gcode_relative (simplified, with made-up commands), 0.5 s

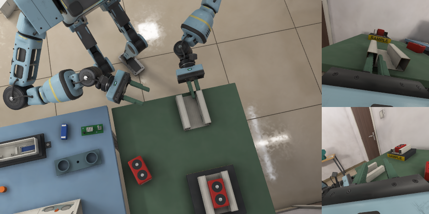R 551 -135 166, 87 50 -1, 50 -87 -2, 46. L 636 61 20, 91 -42 1, -42 -91 -3, 14. Camera 885 -314 1227, -24 18 -95, 62 78 0

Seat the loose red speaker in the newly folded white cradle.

T1 G91 G1 X68.1 Y-78.5 Z2.4 A-7.6 B17.0 C-3.3 S86.3
T2 G91 G1 X-30.4 Y15.2 Z0.3 A0.0 B0.0 C0.0 S21.9
